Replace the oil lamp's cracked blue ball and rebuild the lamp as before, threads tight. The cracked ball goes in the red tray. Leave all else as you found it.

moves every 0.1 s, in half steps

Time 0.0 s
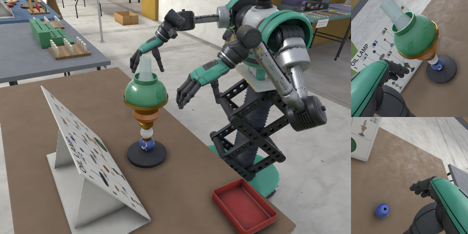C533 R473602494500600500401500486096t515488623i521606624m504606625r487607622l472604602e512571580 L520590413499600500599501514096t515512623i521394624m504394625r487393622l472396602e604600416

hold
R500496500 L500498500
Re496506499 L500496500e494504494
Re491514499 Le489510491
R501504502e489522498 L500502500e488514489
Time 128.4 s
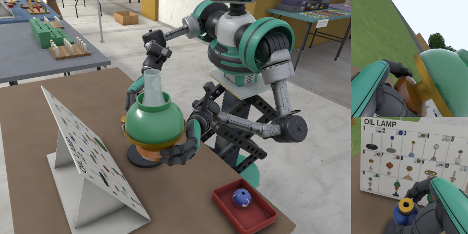C533 R477612424528583452413500450043t516515624i524572625m506573625r490543556l478542551e477587544 L493594365408495460460495592079t513503625i523409626m505407625r492470578l478458551e602624429

Rt501524496i498489498
R501500502
R501512502
R501526504
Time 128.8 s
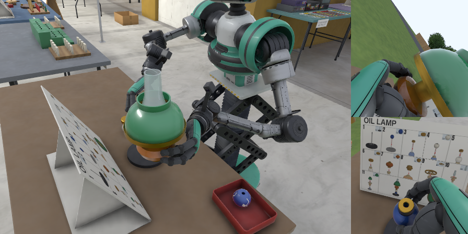C533 R477613424528583452413500450043t515515625i524572625m506573625r490543556l478542551e477588544 L493594365408495460460495592079t513503625i523409626m505407625r492470578l478458551e603624429

R501534504e501510504
R501536502
R501536502
R501538502
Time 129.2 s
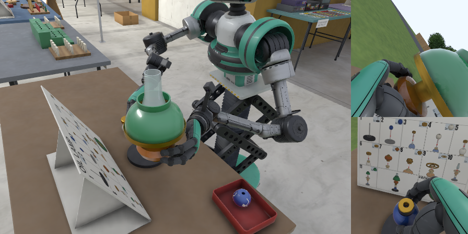C533 R477621424528583452413500450043t515515625i524572625m506573625r490543556l478542551e477591545 L493594365408495460460495592079t513503625i523409626m505407625r492470578l478458551e603624429

R501544504
R501550502
R501554502500502500500
R503554501t500524495e509520501
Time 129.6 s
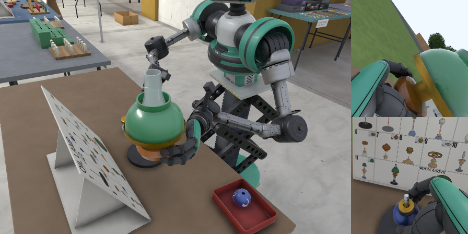C533 R477632424528583452413500451043t515515625i524572625m506573625r490543556l478542551e479596545 L493594365408495460460495592079t513503625i523409626m505407625r492470578l478458551e602624429

R503550503e507516502
R501544502
R501532502
R501520502
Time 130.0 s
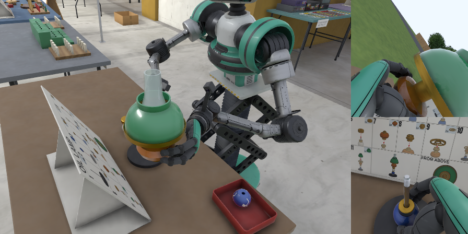C533 R477641424528583452413500451043t514515625i524572625m506573625r490543556l478542551e481599545 L493594365408495460460495592079t513503625i523409626m505407625r492470578l478458551e602624429

R501508502
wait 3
Rt501512499i499494499m500494498
Rt499500500i500499500m500499500
Rt500499500i500501500m500501500
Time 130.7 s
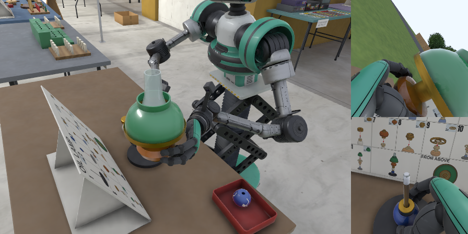C533 R477642424528583452413500451045t514513625i524573626m506574626r490543556l478542551e481600545 L493594365408495460460495592079t513503625i523409626m505407625r492470578l478458551e602624429

Rt500499500i500502500m500502500
R503500501t500499500i500502500m500502500
R501496502t500498500i500503500m500503500
R496478512t500493500i500510500m500509500r500498503l500499503
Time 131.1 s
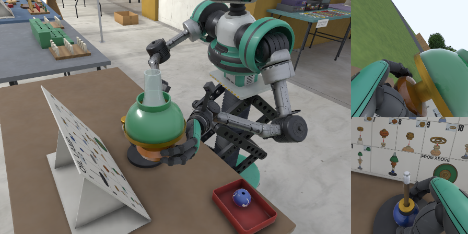C533 R477642424528583452413500451050t514512625i524576626m506577626r490543556l478542551e481600545 L493594365408495460460495592079t513503625i523409626m505407625r492470578l478458551e602624429

R488458525t501489500i500515500m500514500r500499503
R479446539t501492500r500498507l501498506
R473446550m501507500r500500504l500499503e471474546
R459460567499502498500l500500503e472478567
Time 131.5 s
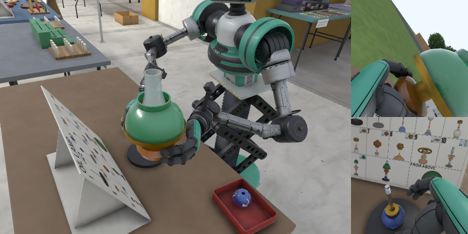C533 R473633431527583451413500451072t515503625i524589626m506589626r490541562l478540556e477597552 L493594365408495460461495592079t513503625i523409626m505407625r492470578l478458551e603624429

R447478586497504499500r500500502l500500502e477488586
R437498602497506499500e486498602
R436514611497508499500t500501500r500500502e494500608
R437526606497508499500r500500502l501500501e503500602
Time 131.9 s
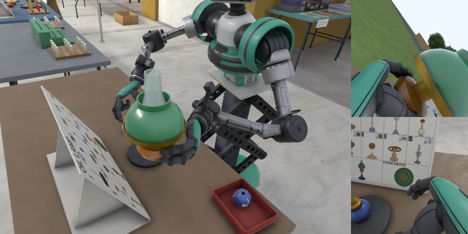C533 R461631450526582449411500455073t515503625i524590626m507590626r490541564l478540558e474595572 L493594365408495460461495592079t513503625i523409626m505407625r492470578l478458551e603624429

R443534598497506499500e508500590
R456530574499504498500r500499501
R469522551499504498500r500499501l500499501
R485508524
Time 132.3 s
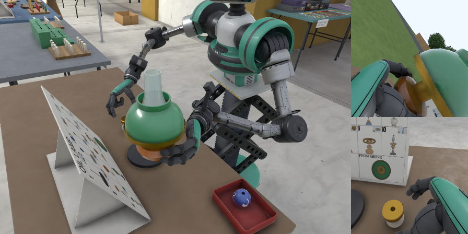C533 R452637466524581447409500458072t515503625i524590626m507590626r490541565l479540559e475595586 L493594366408495460460495592079t513503625i523409626m505407625r492470578l478458551e603625429

hold
hold
hold
R501500502
R502502499t500501500i500499500m500497500
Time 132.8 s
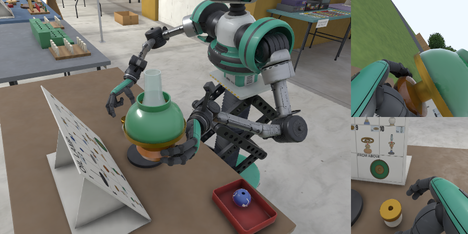C533 R451638467524581447409500458072t515503625i524590626m507590626r490540566l478539559e476595587 L493594365408495460460495592079t513503625i523409626m505407625r492470578l478458551e602624429

R507518489t500504500i500496500m500495500
R513534477
R516542471i500496500m500495500
R514538474t500503500i500496500m500495500
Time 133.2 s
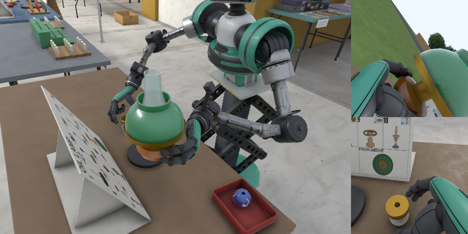C533 R453645462525581447409500458063t515507625i524585626m507584626r490540566l478539559e476599583 L493594365408495460460495592079t513503625i523409626m505407625r492470578l478458551e602624429

R511534477t500503500i500496500m500495500
R510530480t500503500i500496500m500495500
R507518489t500503500i500495500m500494500
R503506497t500504500i500495500m500494500
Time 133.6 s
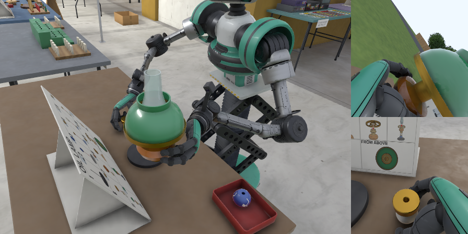C533 R455650458525581447409500458055t515510625i524581626m506578626r490540566l478539559e478603579 L493594365408495460460495592079t513503625i523409626m505407625r492470578l478458551e602624429

Rt500504500i500495500m500494500
Rt500504500i500495500m500494500
Rt500504500i500494500m500494500
Rt500504500i500494500m500497500
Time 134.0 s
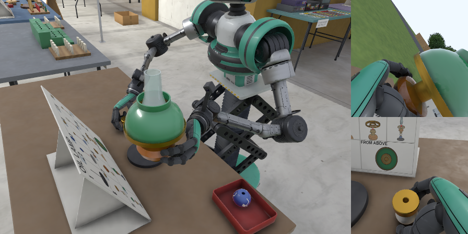C533 R455650458524581447409500458043t515515625i524573626m506571626r490540566l478539559e478603579 L493594365408495460460495592079t513503625i523409626m505407625r492470578l478458551e602624429

Rt500505500i500494500m500500499
Rt500505500i500494500
Rt500501500i500494500
Rt501508499i499495499m500495499r500500499
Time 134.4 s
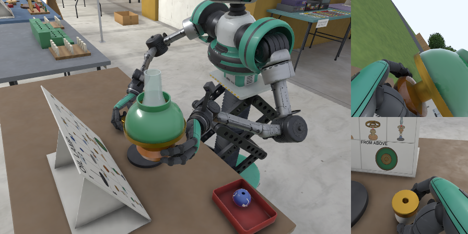C533 R455650459524581447409500458039t515517625i524570626m506572625r490540566l478539559e478603579 L493594365408495460460495592079t513503625i523409626m505407625r492470578l478458551e602624429

Rt501516497i498492498m500491498r500500497l501501498
Rt502524495i498489497m499488497
Ri498489497r500500497l501501497
Rt502517496i499490497m500492498r500500497
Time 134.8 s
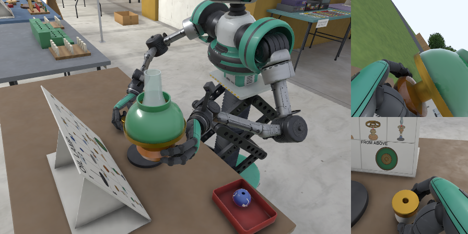C533 R455650458524581447409500458035t515519625i524569626m506569625r490540563l479540557e478603579 L493594365408495460460495592079t513503625i523409626m505407625r492470578l478458551e603624429

R501496502l501500498
R501484502t502516497r500500497l500500498
R503470501t502517497l500500498e491482503
R500464500t502518497r500501497l500500498
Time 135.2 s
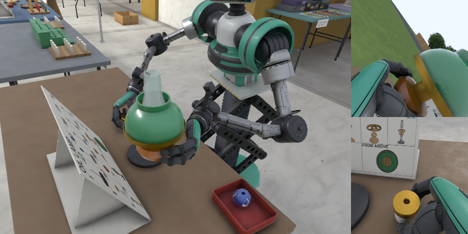C533 R455648458524581447409500458036t515518624i524568625m506569625r490540560l479540555e477602579 L493594365408495460460495592079t513503625i523409626m505407625r492470578l478458551e602625429

R501468502t502521496i498490498m499491498r500501497l500501498
R501478502t503523495i498489497m499490497l500501498
Rt503524494i498488497r500501498l500501498
Rm500489496
Rr500501499l500501499
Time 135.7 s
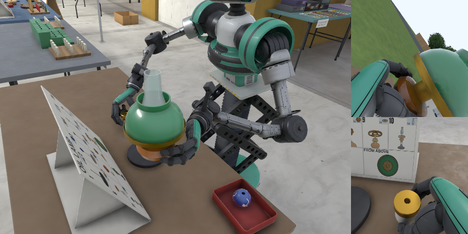C533 R455644458524581447409500459035t515519624i524569626m505569626r490542557l478541552e476600579 L493594365408495460460495592079t513503625i523409626m505407625r492470578l478458551e602624429

R504494501
R510482492500498500500
R516466480
R524446466500496500500
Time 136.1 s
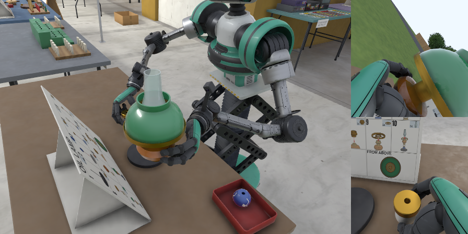C533 R456641457525581447409500458035t515519624i524569626m506569626r490542556l478542551e476599578 L493594366408495460460495592079t513503625i523409626m505407625r492470578l478458551e602624429

R530430458501496502500
R538418449503494501500
R541414446503494501500e486464441
R540412444503494501500e488460439
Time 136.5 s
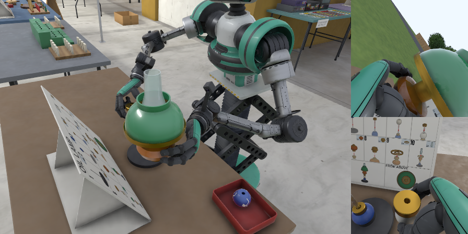C533 R462628448526582449411500455035t515519624i524569626m506569626r490542556l478542551e473594568 L493594365408495460460495592079t513503625i523409626m505407625r492470578l478458551e602624429

R540414444501494502500e491460437
R538420449500494500500e497464442
R532430457500496500500e500466449
R524446471500496500500t502523495r499501499
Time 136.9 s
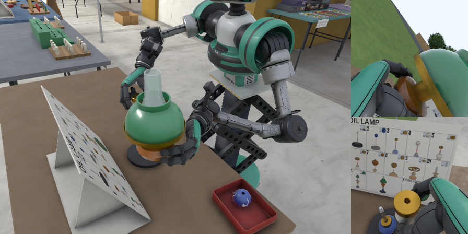C533 R470610436528582451413500451035t515519624i524569626m506569625r490542556l478542551e472586556 L493594365408495460460495592079t513503625i523409626m505407625r492470578l478458551e602624429

R517464482
R508480491
hold
hold
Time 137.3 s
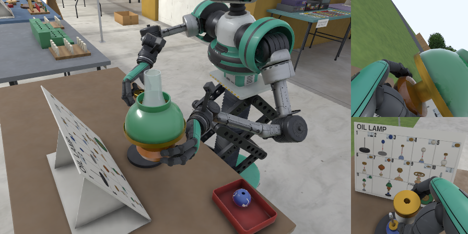C533 R473606433528583451413501450035t515519624i524569626m506569625r489543556l478542551e473584553 L493594365408495460460495592079t513503625i523409626m505407625r492470578l478458551e602624429

hold
R511498488501500502500
R518500473
R525502462503500503500
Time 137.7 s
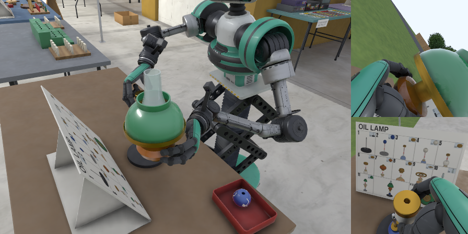C533 R474606431528583451413500450035t515519624i524569626m506569625r489543556l478542551e474584550 L493594366408495460460495592079t513503625i523409626m505407625r492470578l478458551e603624429

R521504463
R516504473501500504500
R509508489
R504512499
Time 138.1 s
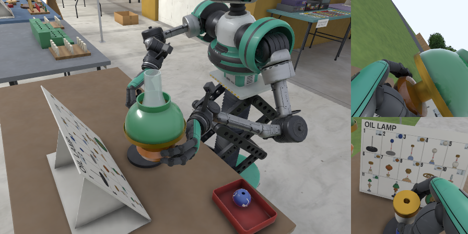C533 R477608424526584453413499450035t515519624i524569626m506569625r489543556l478542551e476584543 L493594365408495460460495592079t513503625i523409626m505407625r492470578l478458551e602624429

R503514501
R503512501
R503510501
R501506502
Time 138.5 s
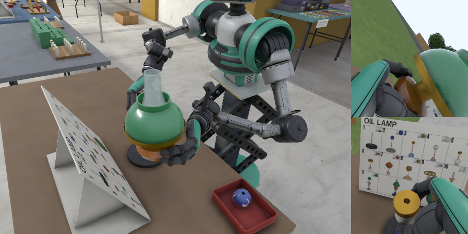C533 R477611424526584453413499450035t515519624i524569626m506569625r489543556l478542551e476586543 L493594365408495460460495592079t513503625i523409626m505407625r492470578l478458551e602624429

hold
hold
Rt501523495
R501498504
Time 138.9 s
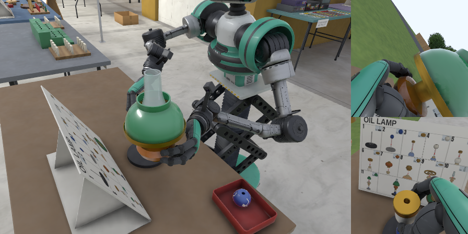C533 R477612424526584453413499450035t515519624i524569626m506569625r489543556l478542551e476586543 L493594365408495460460495592079t513503625i523409626m505407625r492470578l478458551e603624429

R501510504e499500503
R501524502e501506502
R501532502e503512503
R501534502e503516503
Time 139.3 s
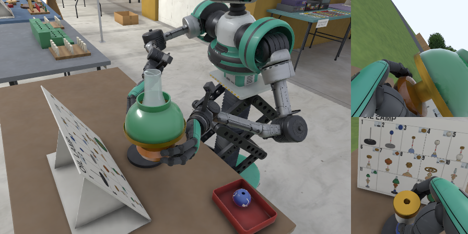C533 R477617424526584453413499450035t514519624i524568626m506569625r489543556l478542551e477588544 L493594365408495460460495592079t513503625i523409626m505407625r492470578l478458551e603624429

R501532502e503516503
R501532504e505516502
R501534504e505516502
R501532502e505514502
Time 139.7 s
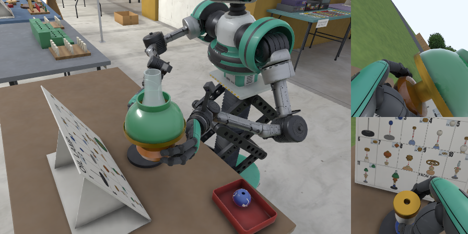C533 R477624424526584453413499450035t513519624i524568626m506569625r489543556l478542551e478591545 L493594365408495460460495592079t513503625i523409626m505407625r492470578l478458551e602624429

R503528501e504514501
R503516501e503508501
R501508504
hold
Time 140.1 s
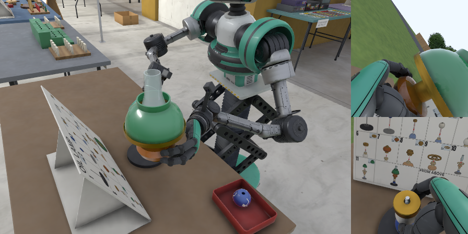C533 R477629424526584453413499450035t514519624i524568626m506568625r489543556l478542551e478593545 L493594365408495460460495592079t513503625i523409626m505407625r492470578l478458551e602624429

R501500502
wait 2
R501502502t502518497i499491498m500491497
Rt501506499i500497499m500497499
Rt500499500i500501500m500501500
Ri500501500
Rt499498500i499502500m500502500
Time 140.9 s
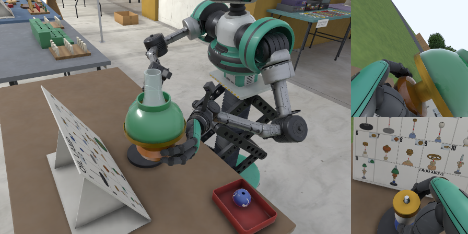C533 R477629424526584453413499450038t514517625i524570626m506570625r489543556l478542551e478593545 L493594365408495460460495592079t513503625i523409626m505407625r492470578l478458551e602624429

R501496502t500498500i499502500m500503500
R496476512t500495500i500507500m500507500r500499501l500499501
R488454527t500491500i500512500m500512500r500499502l500500503 L501494504
R481442543t501488500i500516500m500516500r500500505l500499504 L498494520
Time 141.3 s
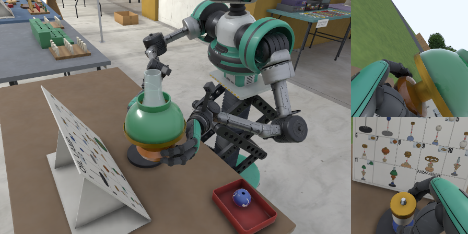C533 R476625426526584453413499450050t514512625i524577626m506576625r490542557l478542552e477592547 L493594365408495460460495592079t513503625i523409626m505407625r492470578l478458551e602624429

R477440556499498498500t501488500i500515500m500515500r500499504l501498506 L493494541
R473452581497494497500t501493500r500498507l501498503e473480581 L487494561
R467464606494490496500r500499505l501499502e476486614 L485494575
R463476627494488494500r500499505l500500502e485490636 L483494586498502501500
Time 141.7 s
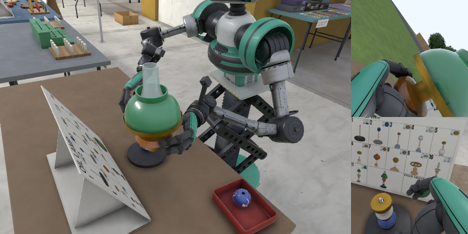C533 R470616442529583452415499448075t515501625i524591626m506591625r490540564l478540557e472588563 L491594376408495460460495592079t513503625i523409626m505407625r492470578l478458551e601627432

R464480635494486494500r500500502e499490644 L483494592
R465482639494486494500e514486645 L483494592
R465482639494486494500l501500501e527484641 L483494592499500503500
R465482639494486494500e538476635 L481494593
